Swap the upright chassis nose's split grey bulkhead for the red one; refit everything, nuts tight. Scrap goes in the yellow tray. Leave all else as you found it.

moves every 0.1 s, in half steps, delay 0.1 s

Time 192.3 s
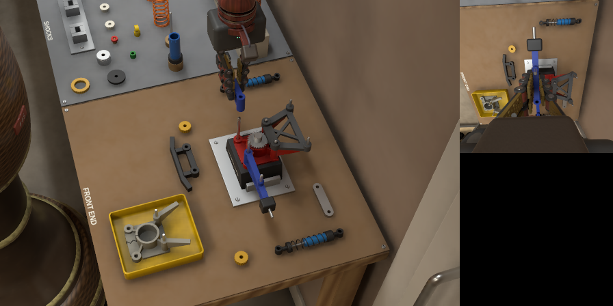C555 R504751471501600500596499529010e422616477

hold
R497496497
hold
R497496497
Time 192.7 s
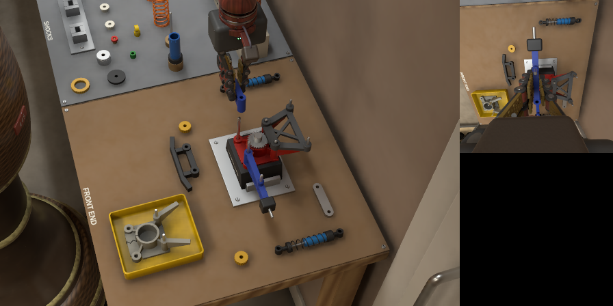C555 R505751470501600500596499529010e422616477

hold
R499500499
R496504499
R496508499501498501500
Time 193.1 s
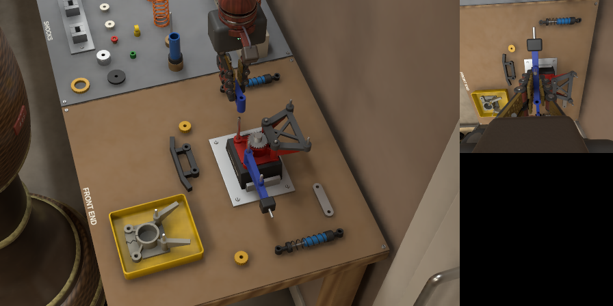C555 R505751470501600500596499529010e422616477

R496508499
R496508499
R496506499500500500500
R494506500
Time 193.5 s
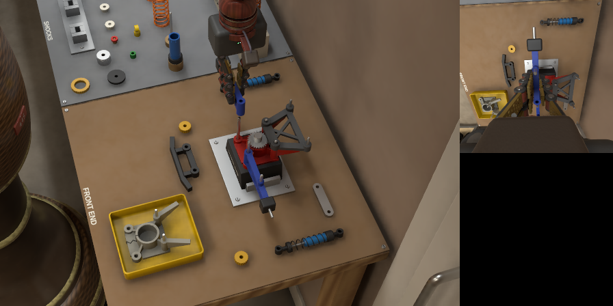C555 R504754470501600501595499530010e423617477

R497508500499500501500
R496508499
R496508499
R496508499
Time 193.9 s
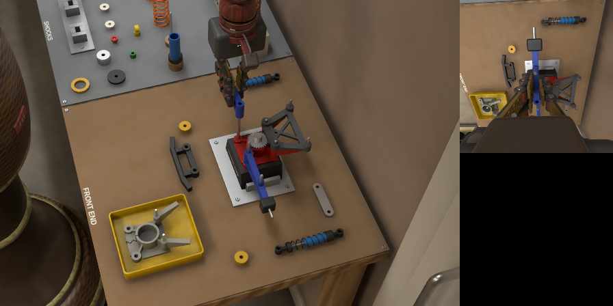C555 R504756471500600500595500530010e425618477

R496510499
R497508497
R497506497
hold
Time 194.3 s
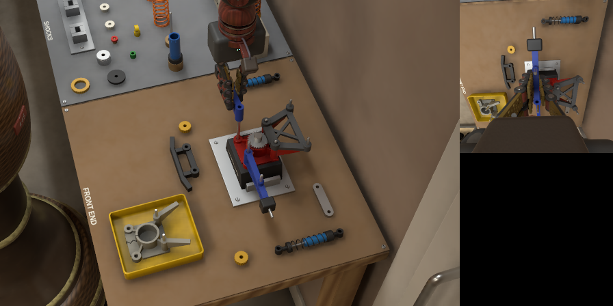C555 R504758471500600500595500530010e426620477

hold
hold
R497512497
R497528497
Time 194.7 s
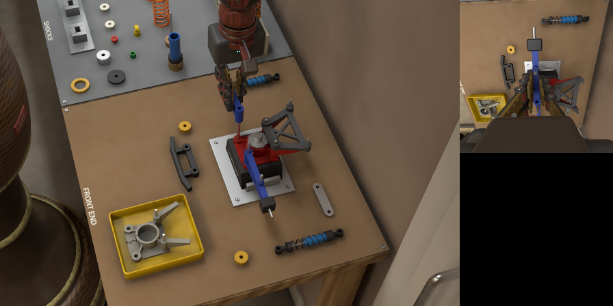C555 R504759471500600500595500530010e426620477

R497542497
R497544497
R497544497
R497538497
